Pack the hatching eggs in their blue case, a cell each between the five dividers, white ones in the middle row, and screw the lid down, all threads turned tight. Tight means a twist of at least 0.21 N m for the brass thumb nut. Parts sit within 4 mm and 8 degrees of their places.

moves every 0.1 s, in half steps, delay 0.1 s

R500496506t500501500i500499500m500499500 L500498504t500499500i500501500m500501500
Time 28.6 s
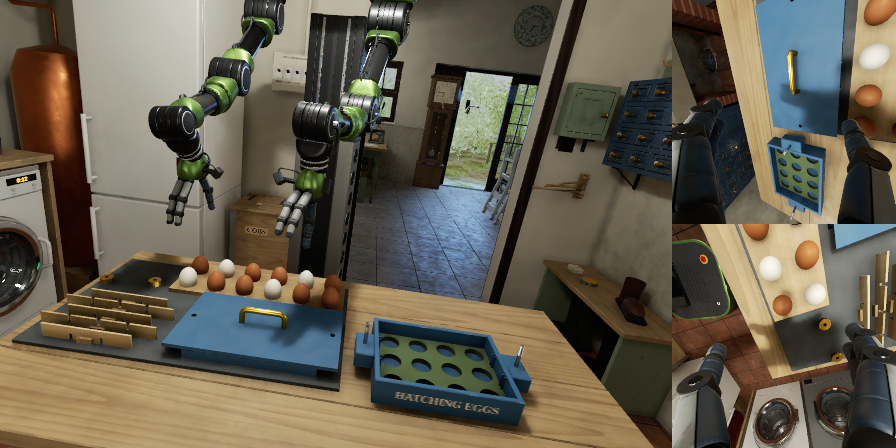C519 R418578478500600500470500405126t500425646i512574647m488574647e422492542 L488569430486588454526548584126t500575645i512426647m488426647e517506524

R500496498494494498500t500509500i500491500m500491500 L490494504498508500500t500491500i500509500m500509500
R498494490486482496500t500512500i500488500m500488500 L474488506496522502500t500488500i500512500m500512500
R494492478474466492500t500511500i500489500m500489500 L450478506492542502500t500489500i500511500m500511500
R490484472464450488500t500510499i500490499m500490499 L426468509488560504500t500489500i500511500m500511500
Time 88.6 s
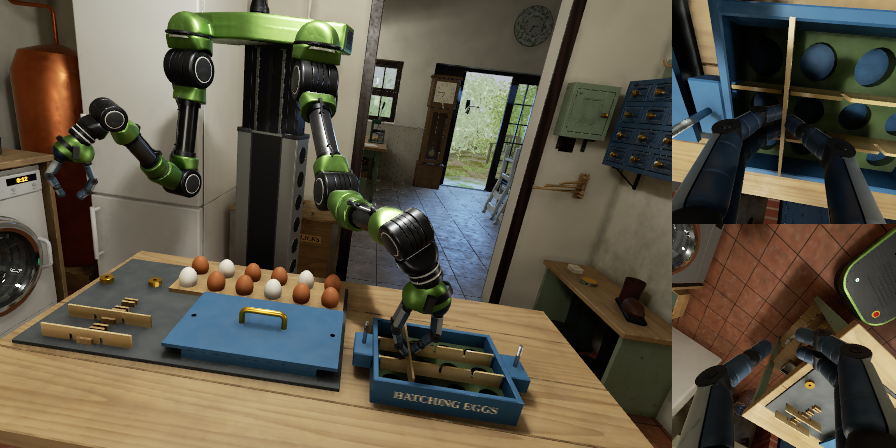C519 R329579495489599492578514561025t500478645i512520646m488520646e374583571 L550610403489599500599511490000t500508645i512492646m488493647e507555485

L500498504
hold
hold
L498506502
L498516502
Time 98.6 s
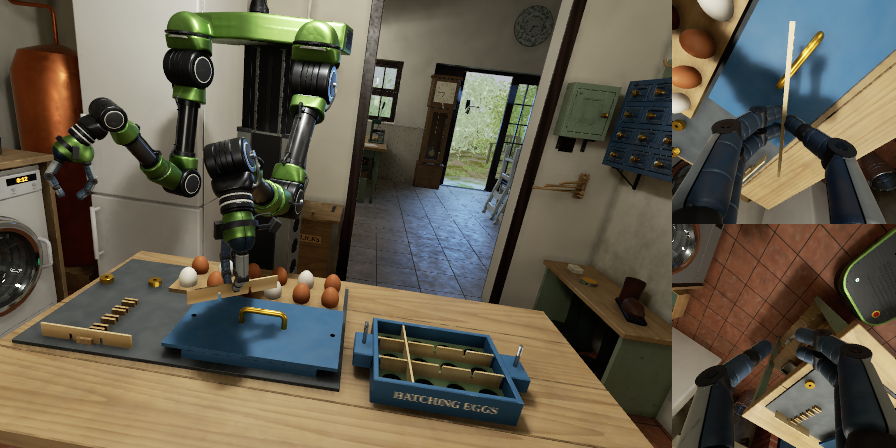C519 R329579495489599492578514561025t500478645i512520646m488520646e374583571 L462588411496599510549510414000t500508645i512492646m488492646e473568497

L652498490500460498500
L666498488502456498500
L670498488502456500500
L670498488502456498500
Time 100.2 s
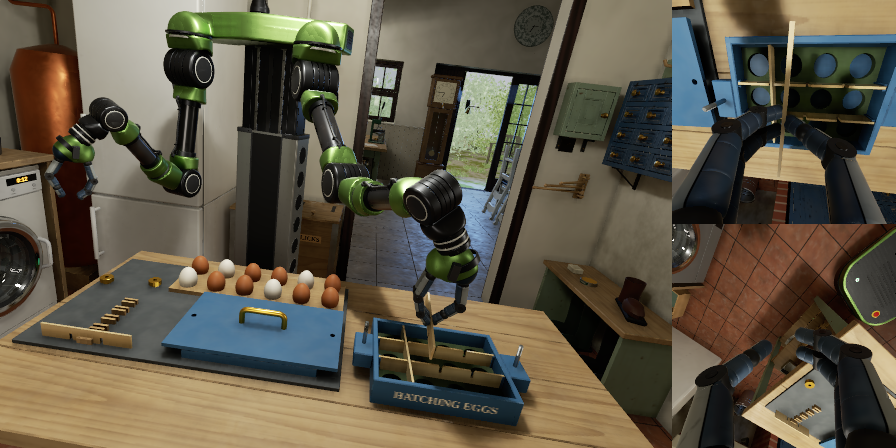C519 R330579495489599492578514561025t500478645i512520646m488520646e374583571 L561593402490599507598511486000t500508645i512492646m488492646e515545479

L528546500
L512542502498496498500
L502528502
hold
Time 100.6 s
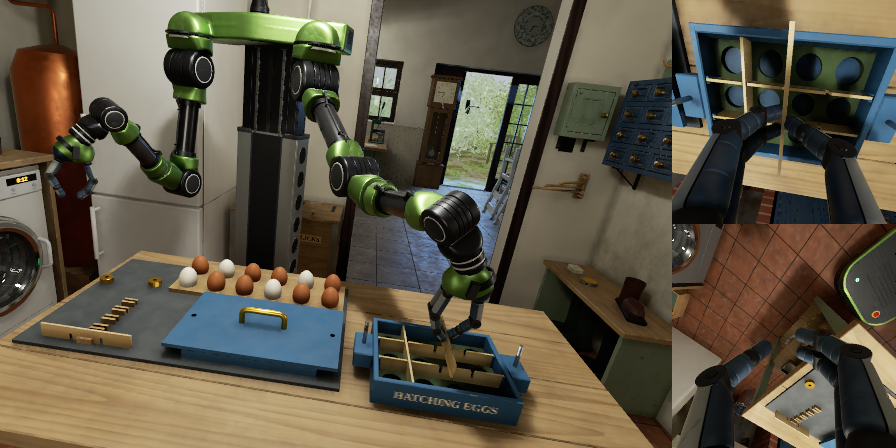C519 R329579495489599492578514561025t500478645i512520646m488520646e374583571 L566600402490599507599511491000t500508645i512492646m488492646e517543478

hold
hold
hold
hold
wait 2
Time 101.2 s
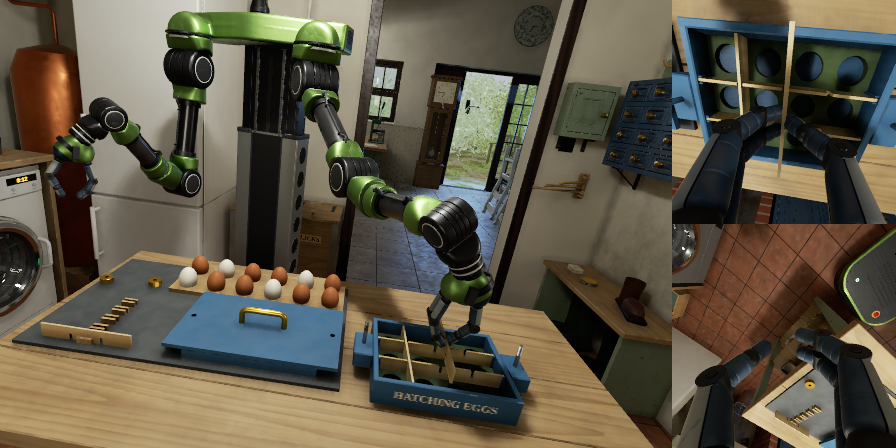C519 R329579495489599492578514561025t500478645i512520646m488520646e374583571 L566601402490599506599510491000t500508645i512492646m488492646e517543478

hold
L496496504
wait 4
L494500502
L490504502
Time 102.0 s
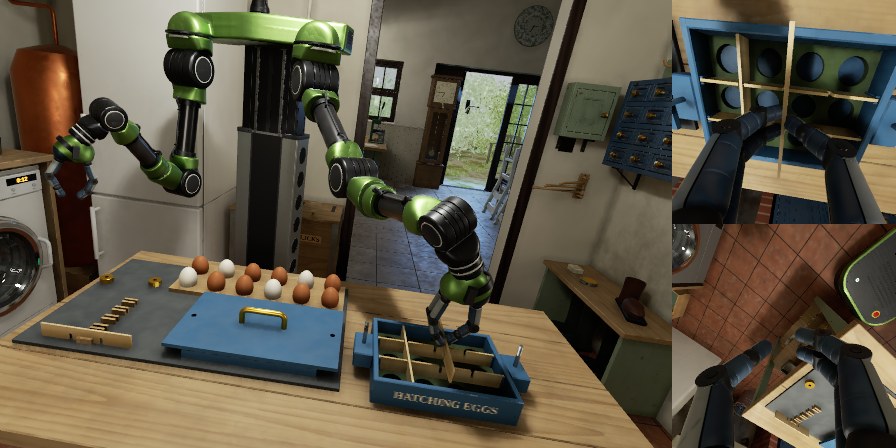C519 R329579495489599492578514561025t500478645i512520646m488520646e374583571 L566601402490599506599510491000t500508645i512492646m488492646e516544478

L490506502
L494504502
L498504502
L498504502
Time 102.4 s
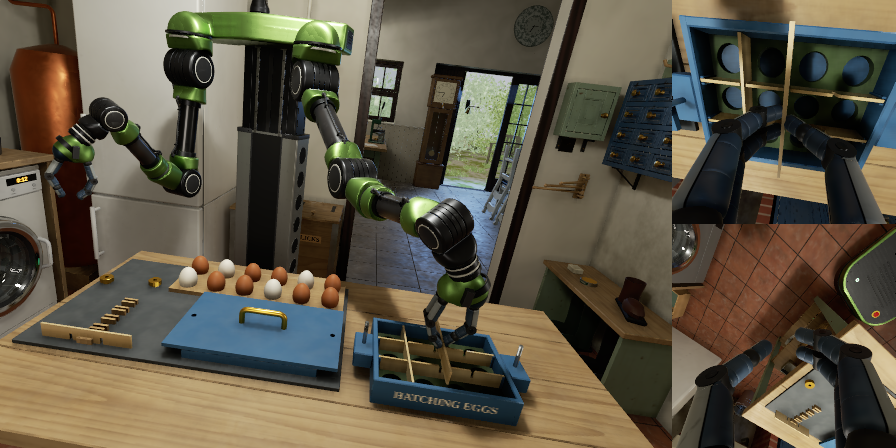C519 R329579495489599492578514561025t500478645i512520646m488520646e374583571 L565603402490599506599510490000t500508645i512492646m488492646e516544478

L498504502
L498504502
L498504500
L498504496
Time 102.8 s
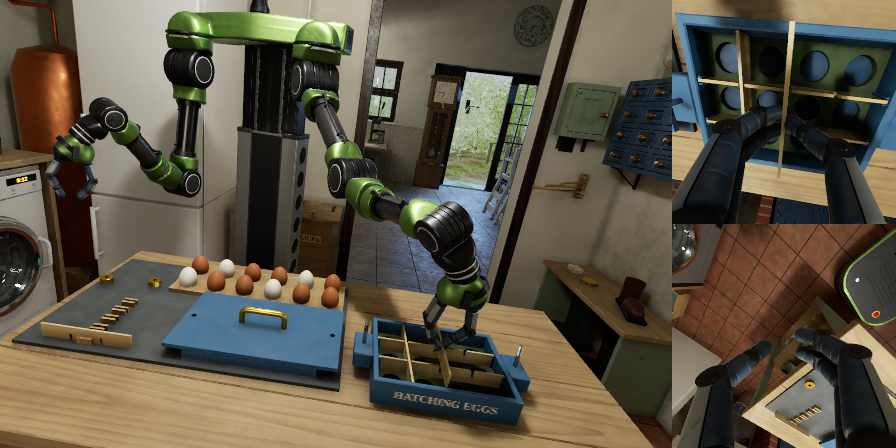C519 R329579495489599492578514561025t500478645i512520646m488520646e374583571 L565604402490599506599510491000t500508645i512492646m488492646e516544478

L498506496
L498506498
L498504502
L498504502
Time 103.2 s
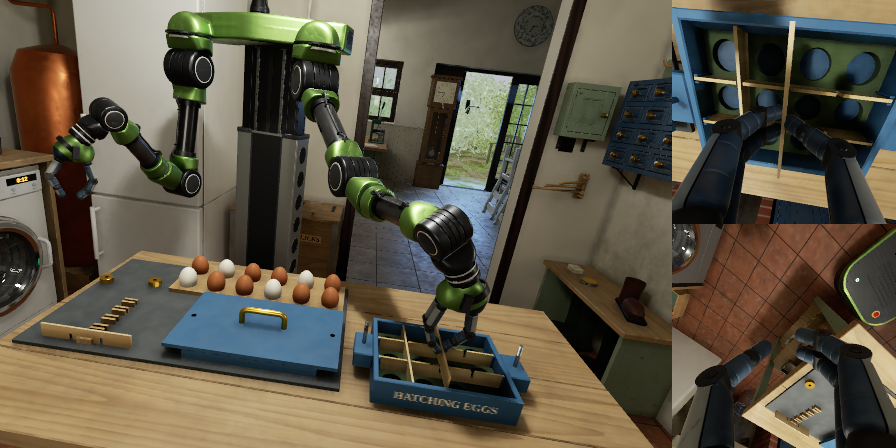C519 R329579495489599492578514561025t500478645i512520646m488520646e374583571 L565605401490599506599510491000t500508645i512492646m488492646e516543478

L498506500
L498508500
L498508500
L498508500
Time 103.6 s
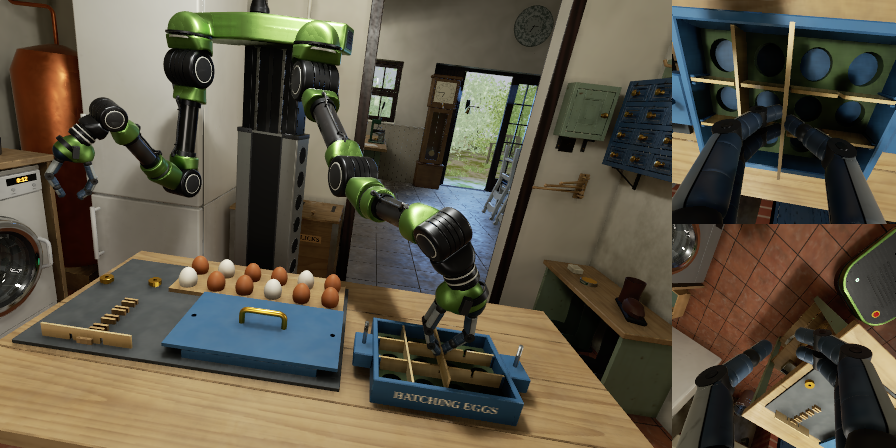C519 R329579495489599492578514561025t500478645i512520646m488520646e374583571 L565607401490599506599511491000t500508645i512492646m488492646e516543478

hold
L498502500
hold
hold
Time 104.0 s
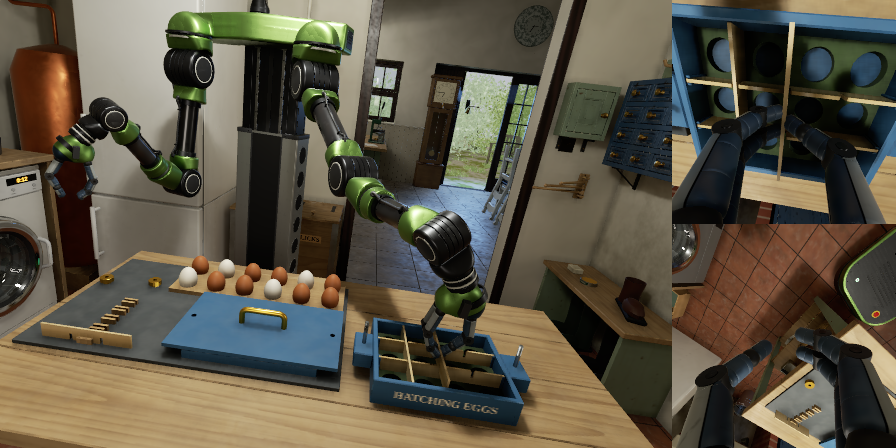C519 R329579495489599492578514561025t500478645i512520646m488520646e374583571 L565608401490599506599511491000t500508645i512492646m488492646e516543478

hold
L498498502494500502500
L500498504490502502500
L500500506490502502500
L500502506492502500500
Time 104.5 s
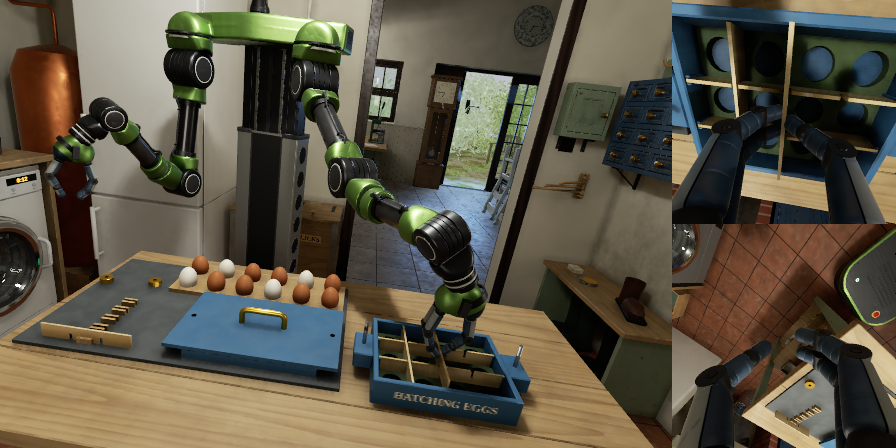C519 R329579495489599492578514561025t500478645i512520646m488520646e374583571 L565608401489599504599511490000t500508645i512492646m488492646e516545479

L498506506
L498508506
L498506504
hold
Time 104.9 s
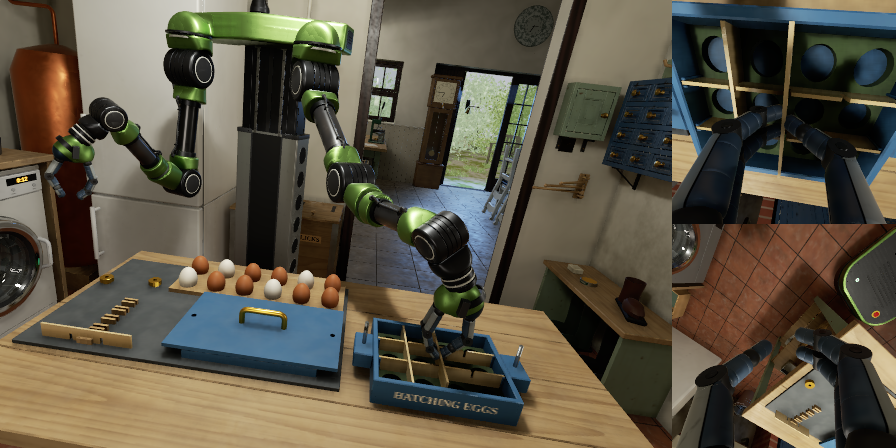C519 R329579495489599492578514561025t500478645i512520646m488520646e374583571 L565609402489599501599511489000t500508645i512492646m488492646e515548481

hold
hold
hold
L498506502
L498514502
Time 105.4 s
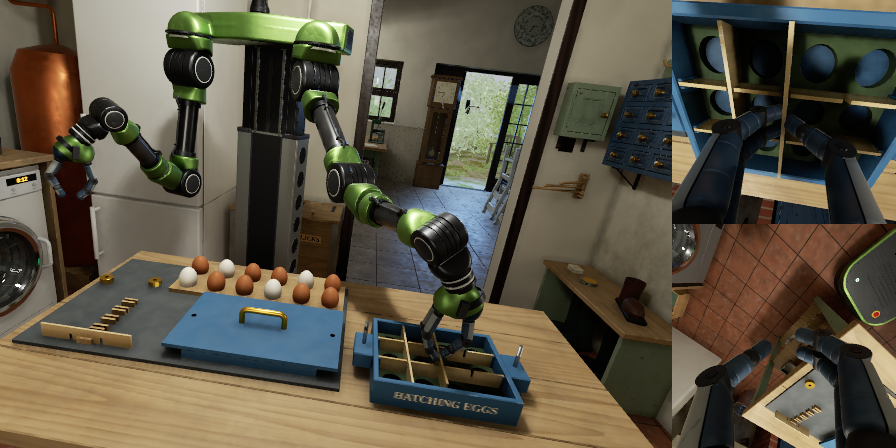C519 R329579495489599492578514561025t500478645i512520646m488520646e374583571 L565610402489599501599511489000t500508645i512492646m488492646e515548481

L498514502
hold
hold
hold
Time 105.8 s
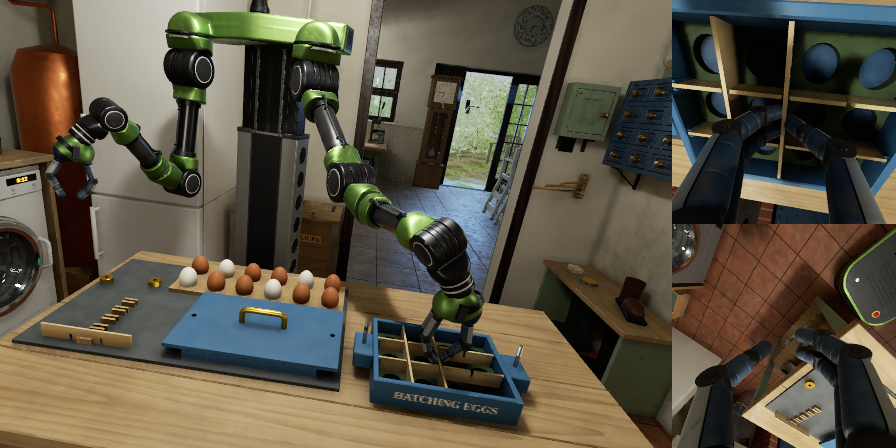C519 R329579495489599492578514561025t500478645i512520646m488520646e374583571 L564612402489599501599511489000t500508645i512492646m488492646e516547481

Lt500490495i500510496m500510496
L500496502t500497499i500503499m500503499
Lt500501500i500499500m500499500
L500492502t500502500i500498500m500498500
L498472502t500503500i500497500m500497500
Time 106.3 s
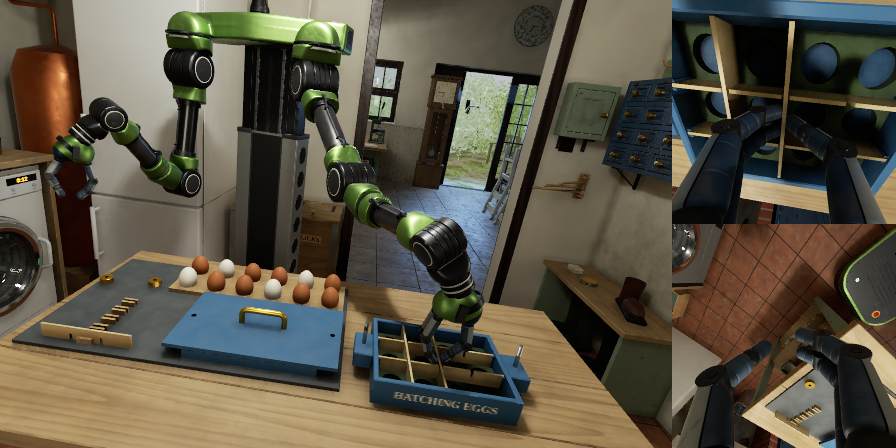C519 R329579495489599492578514561025t500478645i512520646m488520646e374583571 L565612401489599501599511489002t500510645i512490646m488491647e516547481

L496444502t500504500i500496500m500496500
L486414502500502500500t500505500i500496500m500496500
L470394502500508500500
L436398503500518502500m500498500
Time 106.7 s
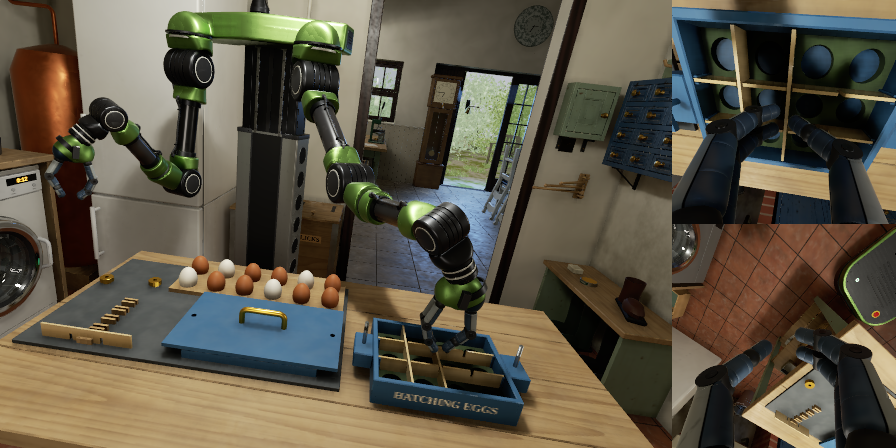C519 R329579495489599492578514561025t500478645i512520646m488520646e374583571 L563600401490599500599510488011t500515645i512486646m488487647e515548481

L400414501500528502500
L366440502500536500500
L346460500500540500500
L334478500502544500500
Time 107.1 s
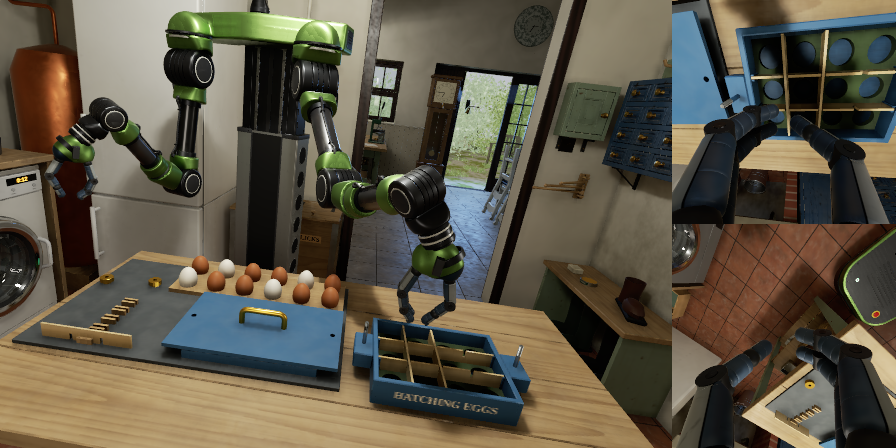C519 R329579495489599492578514561025t500478645i512520646m488520646e374583571 L544589401490599502595510470013t500515645i512486646m488486647e506555484

L330488500502546502500
L328496500502548502500
L328498500500548502500
L328498498500548500500
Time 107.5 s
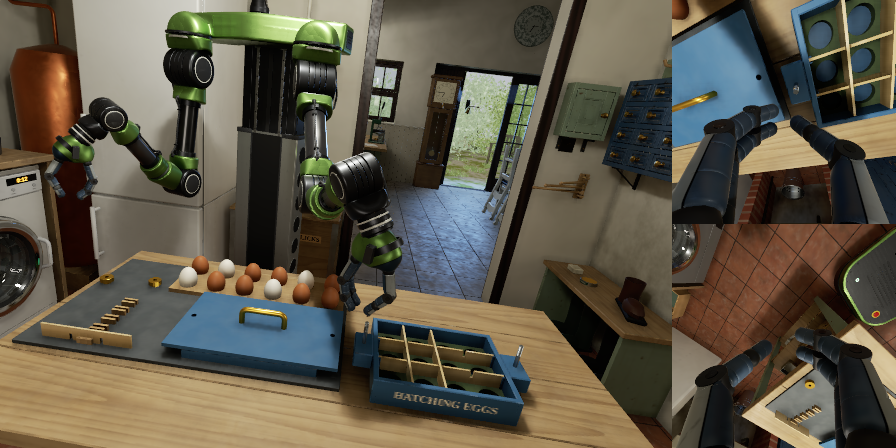C519 R329579495489599492578514561025t500478645i512520646m488520646e374583571 L516588401491599505583511446013t500515645i512486646m488486647e493561487

L328498498500546500500
L326498500500546500500
L326498500500546502500
L328498500500548502500
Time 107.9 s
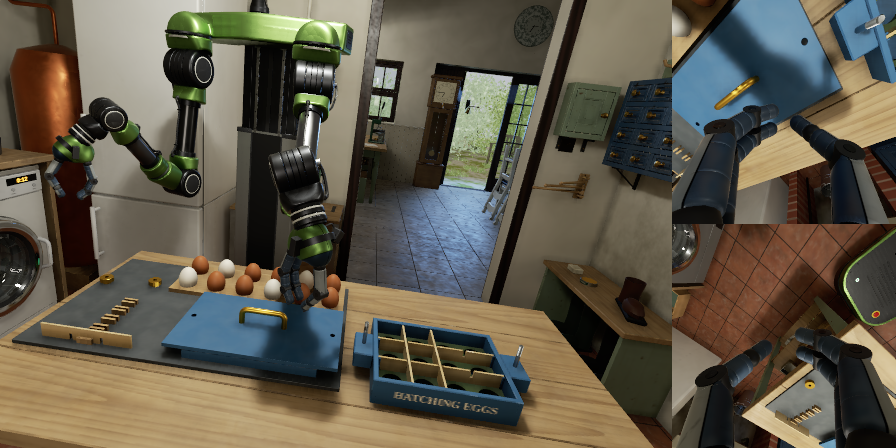C519 R329579495489599492578514561025t500478645i512520646m488520646e374583571 L487588400493599508566510426013t500515645i512486646m488486647e482563489

L328498498500548502500
L328498498500548500500
L328498498500548500500
L328498500500546500500
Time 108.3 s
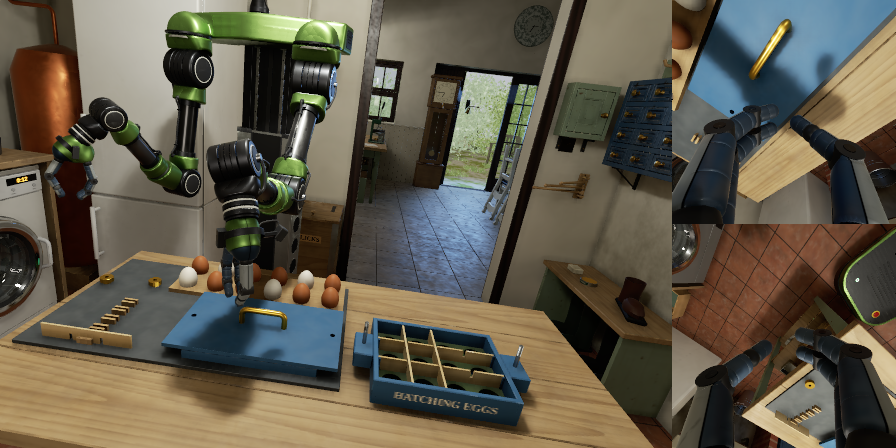C519 R329579495489599492578514561025t500478645i512520646m488520646e374583571 L459588399496599510543511411013t500515645i512486646m488486647e471561489

L328498500500546502500
L330498500500546502500
L334500500498546502500
L344508500498544502500
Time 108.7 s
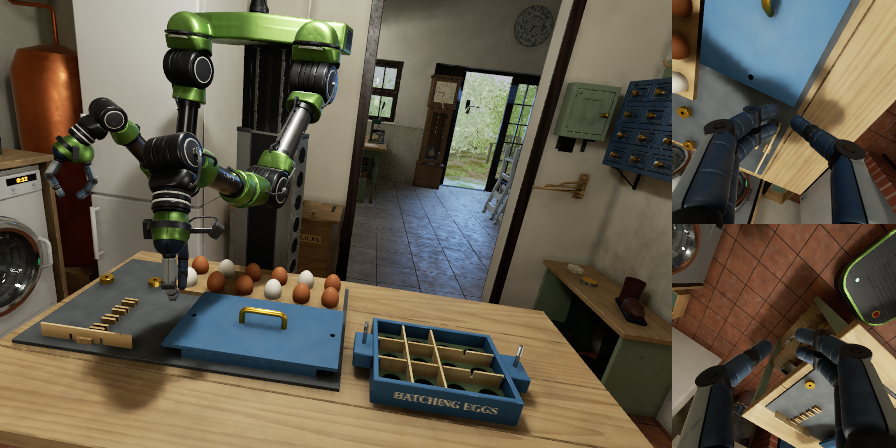C519 R329579495489599492578514561025t500478645i512520646m488520646e374583571 L430588399498599511518511402013t500515645i512486646m488486647e459557487

L354516500500540502500
L374530499500534502500
L396544501500528502500
L434556501498518502500
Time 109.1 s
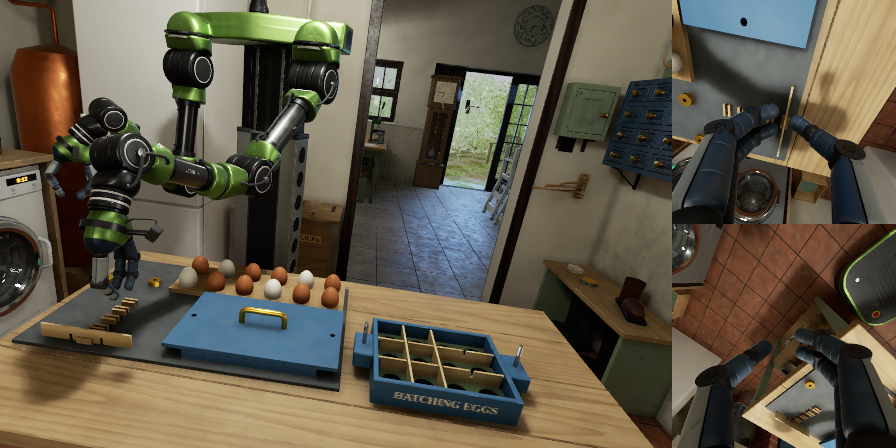C519 R329580495489599492578514561025t500478645i512520646m488520646e374583571 L408592399501599512497512401013t500515645i512486646m488486647e449550485

L464560502498510502500
L488544502
hold
hold
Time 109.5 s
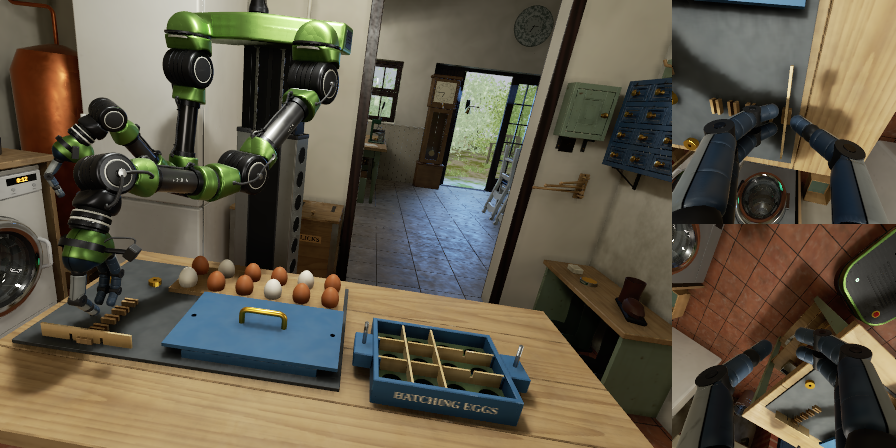C519 R329579495489599492578514561025t500478645i512520646m488520646e374583571 L403600399501599511493511401013t500515645i512486646m488486647e447550485

hold
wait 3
L504498500
hold
L504500500
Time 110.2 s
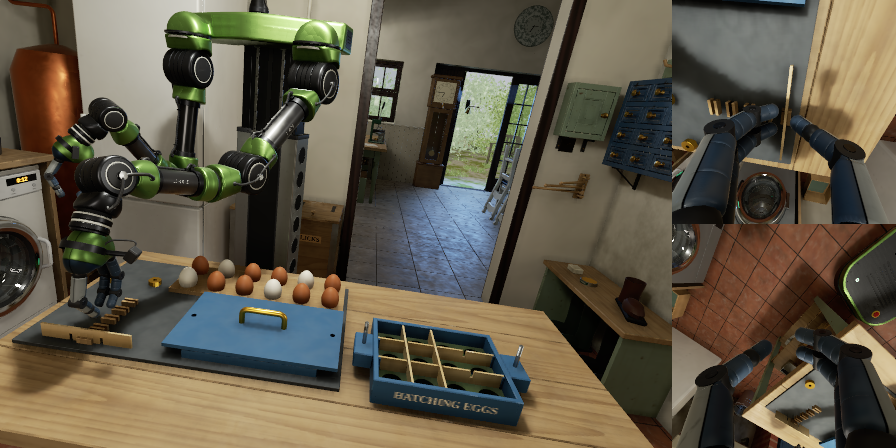C519 R329580495489599492578514561025t500478645i512520646m488520646e374583571 L403600399500599511493511401013t500515645i512486646m488486647e448550485

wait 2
L502498502
hold
L500500502
L490510504
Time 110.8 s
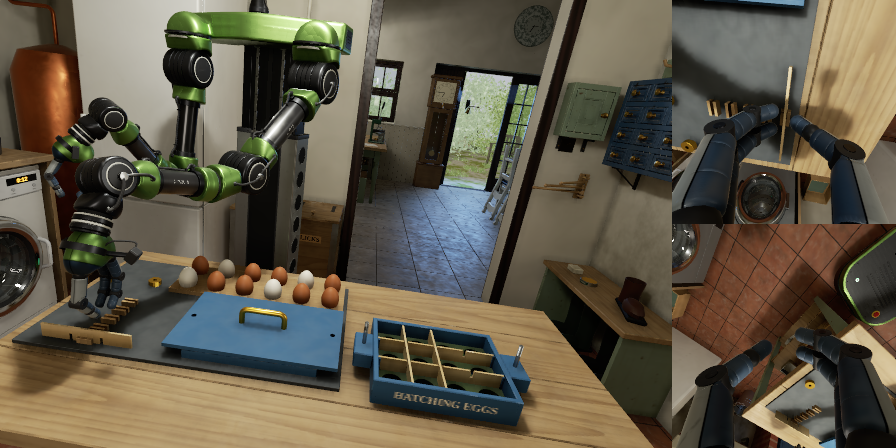C519 R329579495489599492578514561025t500478645i512520646m488520646e374583571 L404601398500599511493511401013t500515645i512486646m488486647e448550485

L476522506
L462534506500502498500
L458542506
L464544506
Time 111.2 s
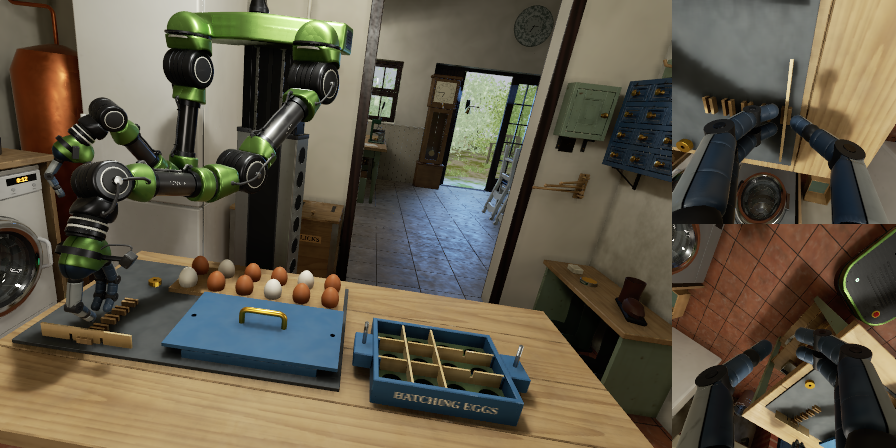C519 R329579495489599492578514561025t500478645i512520646m488520646e374583571 L399605399501599511492511401013t500515645i512486646m488486647e445547484

L472542506
L486540506
L494534504
L500522502
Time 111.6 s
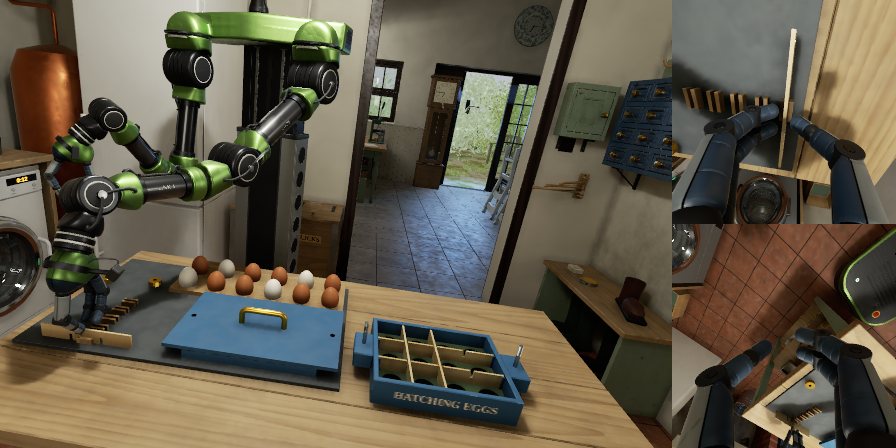C519 R329580495489599492578514561025t500478645i512520646m488520646e374583571 L395612400502599511492511401013t500515645i512486646m488486647e442544483

hold
L502502502
hold
hold
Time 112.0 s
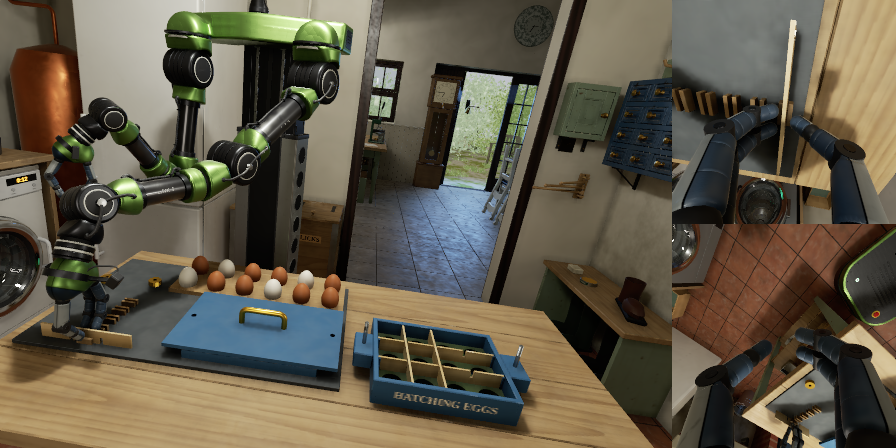C519 R329580495489599492578514561025t500478645i512520646m488520646e374583571 L395614399501599511492511401013t500515645i512486646m488486647e442544483

hold
L502500502t500497500i500504500m500504500
Lt500496500m500505500
L502500502t500496500i500505500m500505500
Lt500496500i500505500m500505500
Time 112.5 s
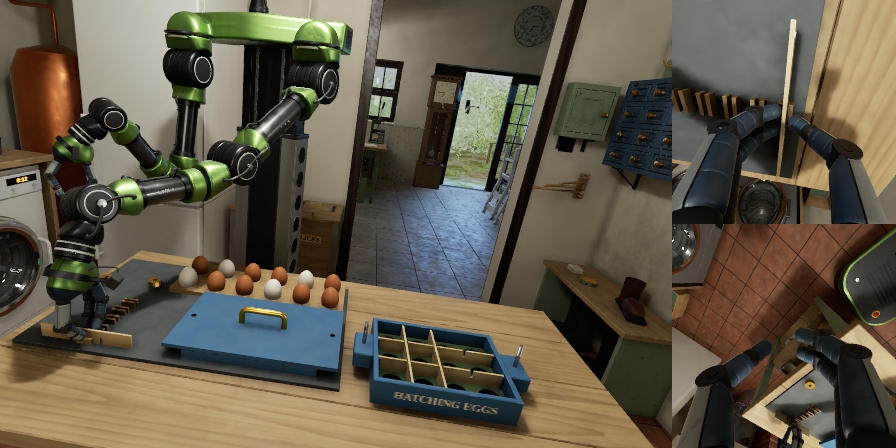C519 R329580495489599492578514561025t500478645i512520646m488520646e374583571 L395615399501599511492511401006t500512645i512489646m488490647e442544483

Lt500496500i500505500m500505500
Lt500496500i500505500m500505500
Lt500497499i500502499m500503499
Lt500492496i500506497m500507497
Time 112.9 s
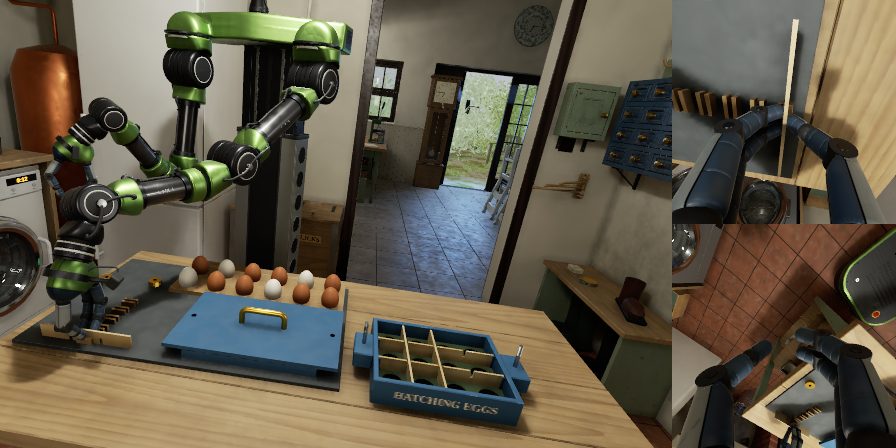C519 R329579495489599492578514561025t500478645i512520646m488520646e374583571 L395615399501599511492511401001t500510646i512492647m488492647e442544483

Lt500486492i500510494m500511494
L502496502t500485492i500511494m500512494
L502478502t500485493i500512495m500513494
L502458502
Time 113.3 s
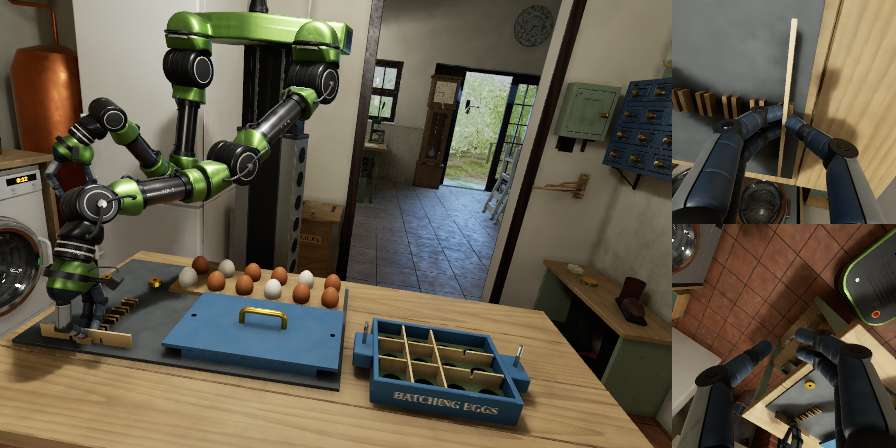C519 R329580495489599492578514561025t500478645i512520646m488520646e374583571 L395615399501599511492511401000t500508644i512493646m488493647e442544483

L502432502
L502412502
L502400502
L502398502
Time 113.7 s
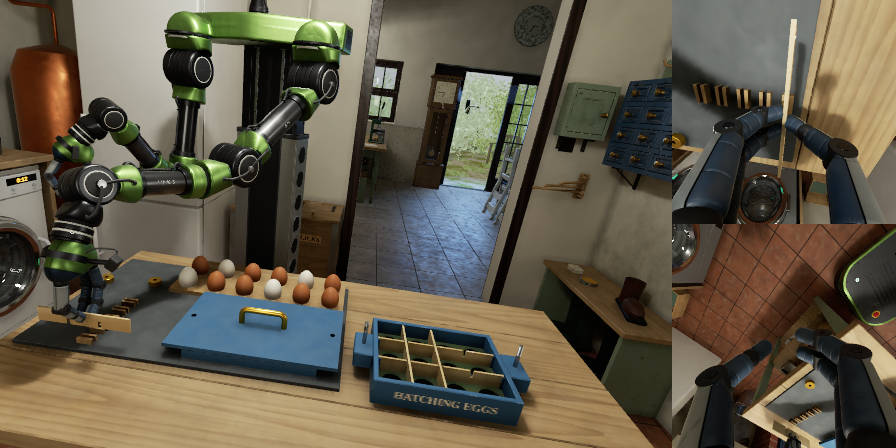C519 R329579495489599492578514561025t500478645i512520646m488520646e374583571 L395602399501599510492511401000t500509645i512493646m488493647e442545484

L502410502
L500428502
L500454502
hold
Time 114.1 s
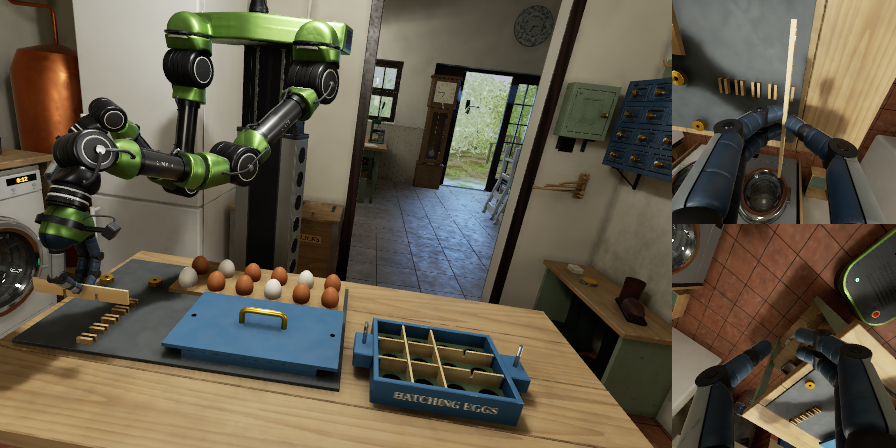C519 R329580495489599492578514561025t500478645i512520646m488520646e374583571 L395589399501599510492511401000t500509645i512493646m488493647e442544483

L502490504
hold
hold
hold
B501503505
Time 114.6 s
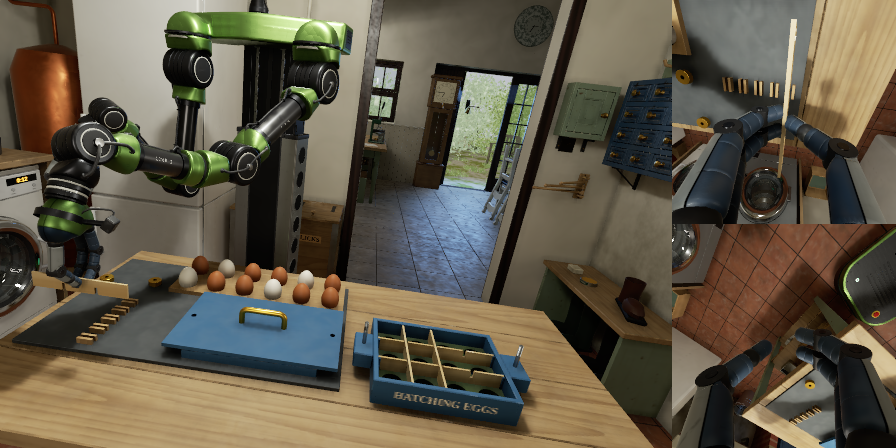C519 R329579495489599492578514561025t500478645i512520646m488520646e374583571 L395588400501599511492511401000t500509645i512493646m488493647e442544483

B503509519
B506518536
B509525550
B510528554
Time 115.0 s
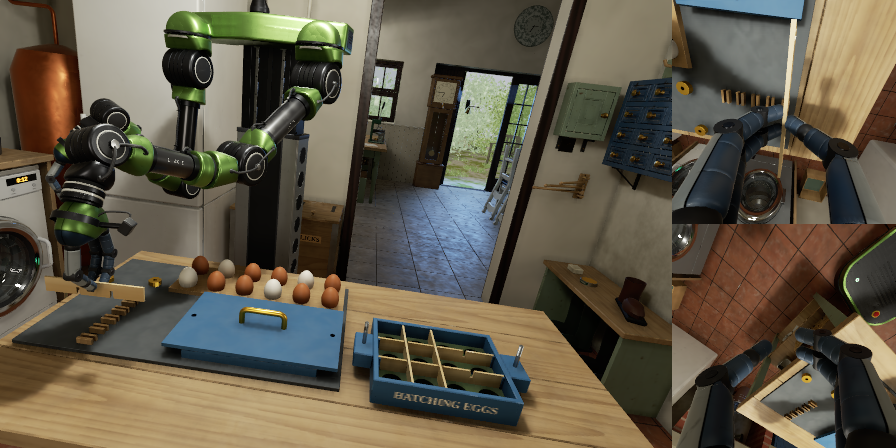C519 R336580487490599491574514566025t500478645i512520646m488520646e378583565 L407588396501599511497511401000t500509645i512493646m488493647e450544481

B509525550
B506518536
B503508517
hold
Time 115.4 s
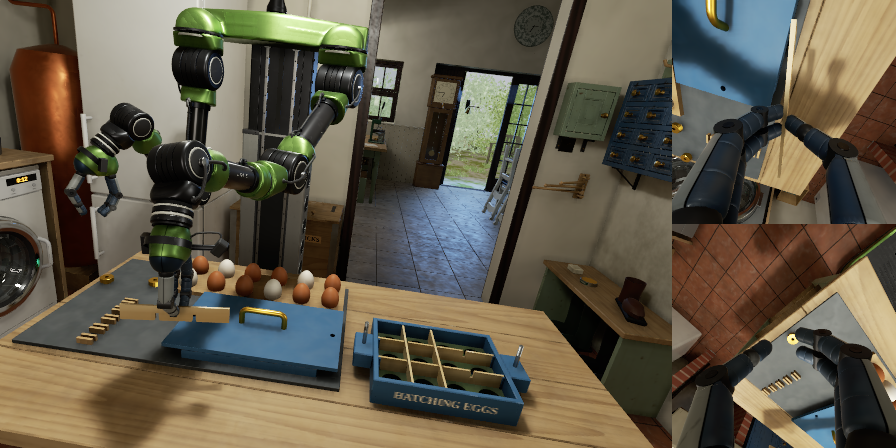C519 R364579466490599490564514576025t500478645i512520646m488520646e391583550 L447589386498599511512511401000t500509645i512493646m488493647e475544478

hold
hold
L507502497
hold
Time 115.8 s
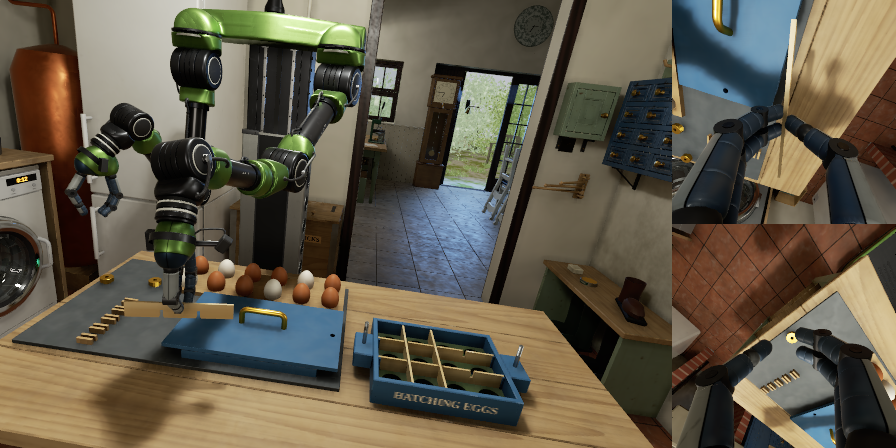C519 R361580467491599489564514576025t500478645i512520646m488520646e390583550 L444588387499599511512511401000t500509645i512493646m488493647e474544478

hold
hold
hold
hold
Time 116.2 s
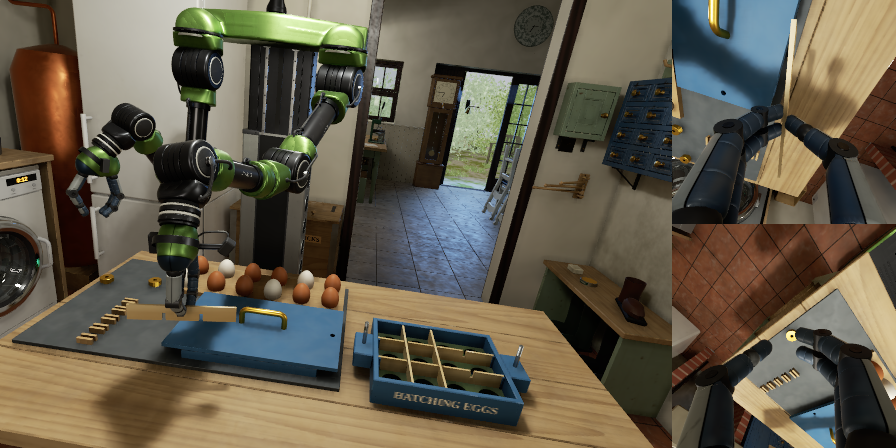C519 R362579466491599490564514576025t500478645i512520646m488520646e391583550 L446588386499599511512511401000t500509645i512493646m488493647e475544478

hold
hold
L526498505500494500500
L551500508500486500500
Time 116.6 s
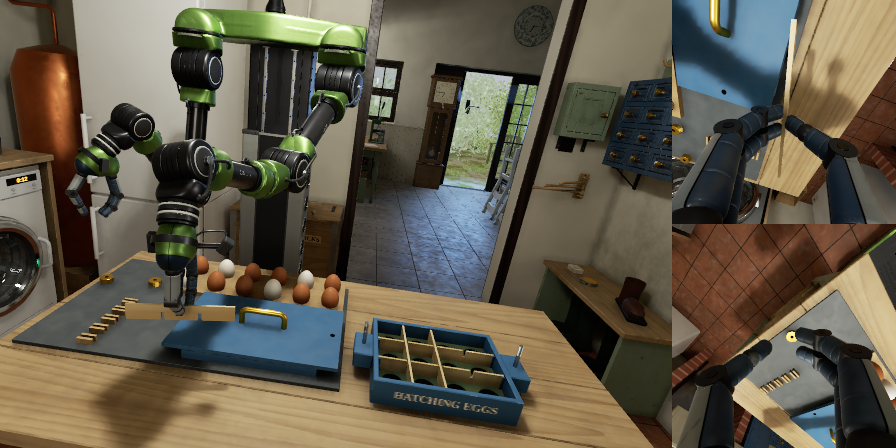C519 R362580466491599490564514576025t500478645i512520646m488520646e391583550 L445588386499599511512511401000t500509645i512493646m488493647e475544478

L588500511500476500500t500487494i500513494m500513494
L618500513500466498500
L642502515500460498500
L653502517500456498500
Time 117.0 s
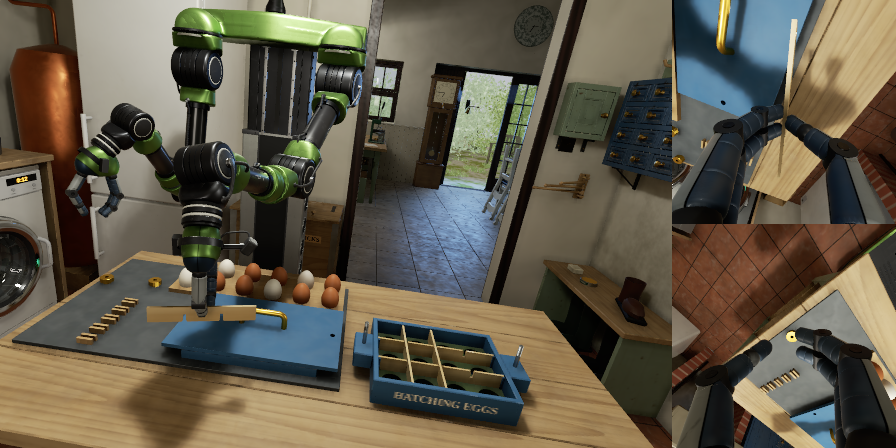C519 R362580466491599489564514576025t500478645i512520646m488520646e391583550 L460588388498599511526511404000t500509645i512493646m488493647e482550480

L659504519502456498500
L661502519502454498500
L661502519502454498500
L663502519500454498500
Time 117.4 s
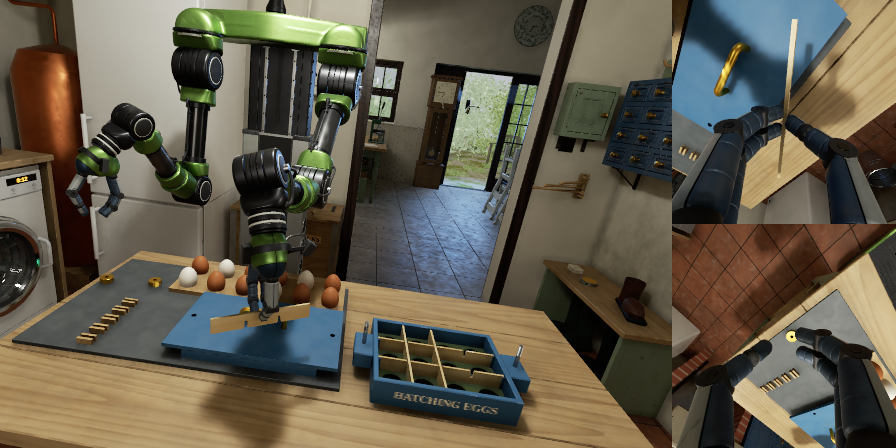C519 R362579466491599489564514576025t500478645i512520646m488520646e391583550 L486589390495599510550511414000t500509645i512493646m488493647e493555482

L663502519501454496500
L663504519503454496500
L661502519503454496500
L661502519502454498500
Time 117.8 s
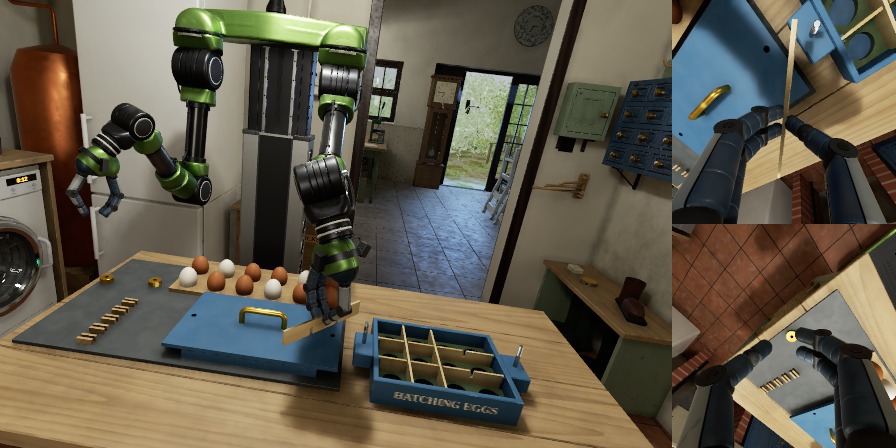C519 R362579466491599489564514576025t500478645i512520646m488520646e391583550 L513590393494599510571511430000t500509645i512493646m488493647e504556483

L661502519500454498500
L661502519500454498500
L661502519502454498500
L659502519502454498500
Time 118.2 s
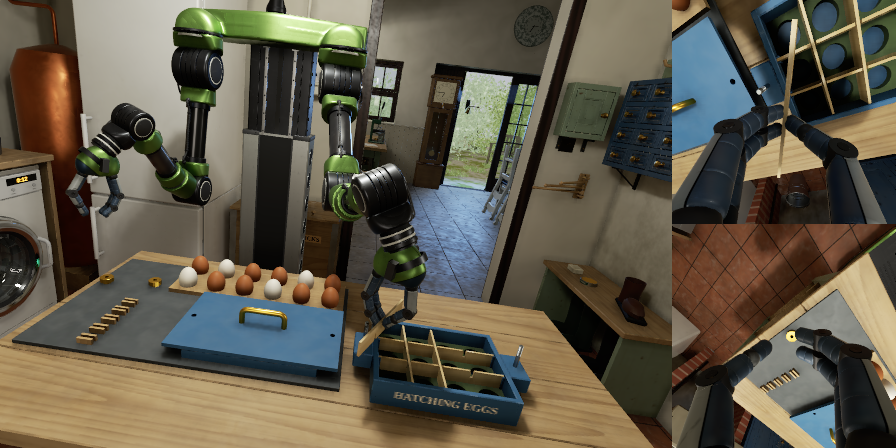C519 R362579466491599489564514576025t500478645i512520646m488520646e391583550 L540591396492599509587511451000t500509645i512493646m488493647e516553482

L655502518502456498500
L647506518500458498500
L635512518500462498500
L615520514500466498500
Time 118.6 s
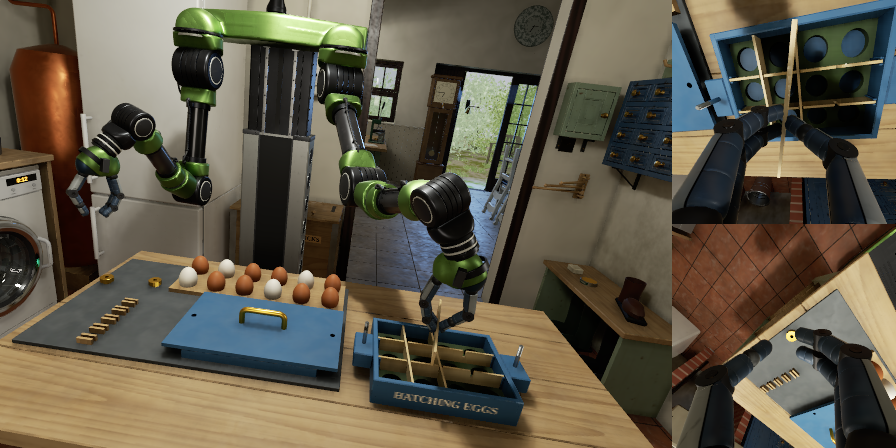C519 R362579466491599489564514576025t500478645i512520646m488520646e391583550 L565592398490599508596512475000t500509645i512493646m488493647e528547479

L587530513500474498500
L561538510500482498500
L533542506
L516540503
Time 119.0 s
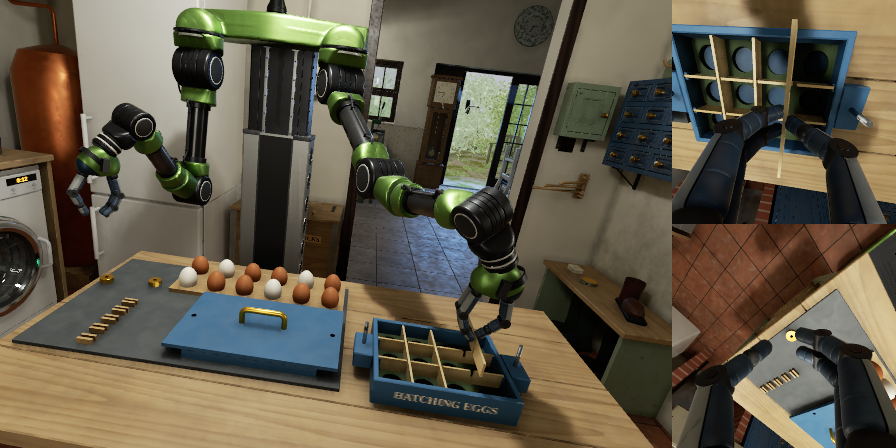C519 R362579466491599489564514576025t500478645i512520646m488520646e391583550 L580597400489599507599512489000t500509645i512493646m488493647e534541477

L504528503
hold
hold
hold
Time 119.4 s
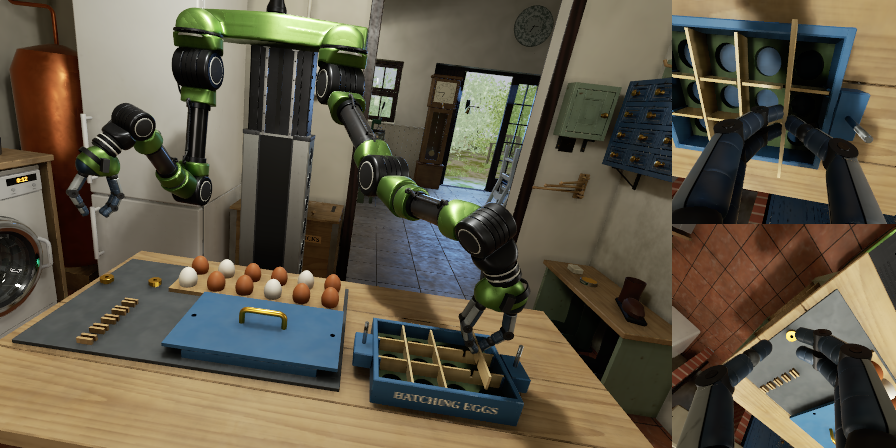C519 R362579466491599490564514576025t500478645i512520646m488520646e391583550 L581602400489599507599511490000t500509645i512493646m488493647e534540477

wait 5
L495496503
L493496503
hold
hold
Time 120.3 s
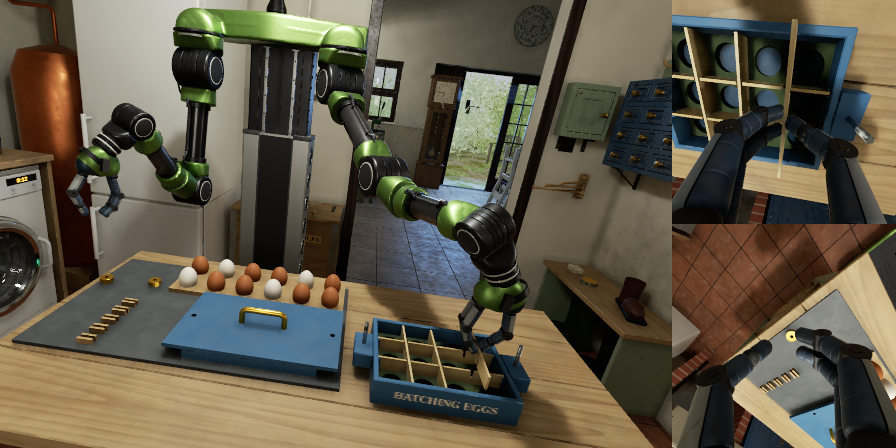C519 R362579466491599490564514576025t500478645i512520646m488520646e391583550 L581602400490599507599511490000t500509645i512493646m488493647e534541477

hold
hold
L493498505
L489500506
L489502506
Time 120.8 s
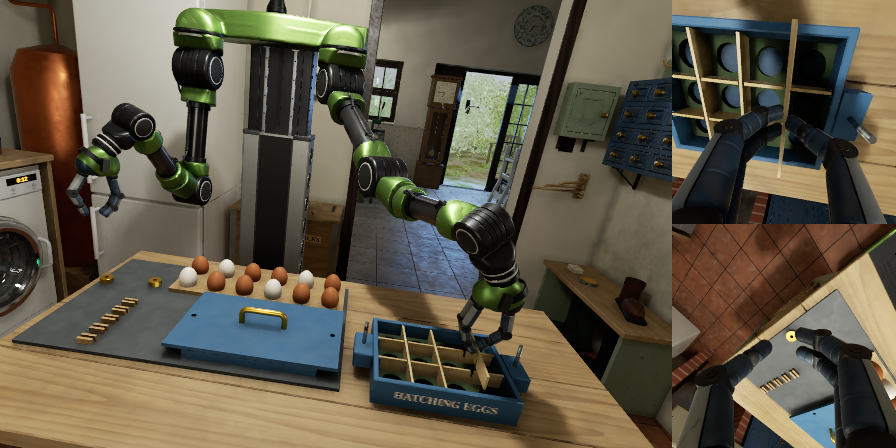C519 R362579466491599490564514576025t500478645i512520646m488520646e391583550 L580602400490599507599511490000t500509645i512493646m488493647e534541477

L491504504
L495504503
L497504504
L499504504
